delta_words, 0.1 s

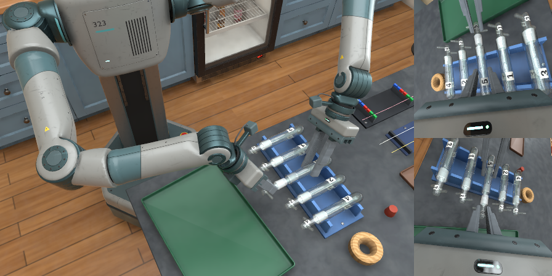R 159 834 444, 58 81 5, 48 -29 -83, 17. L 284 845 506, -28 85 -45, -43 30 85, 29. Camera 904, -1 81 59, 100 1 0

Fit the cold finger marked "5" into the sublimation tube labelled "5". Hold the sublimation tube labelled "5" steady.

R right 24 up 1 away 13 tipaway 0 close 17 L right 0 close 29
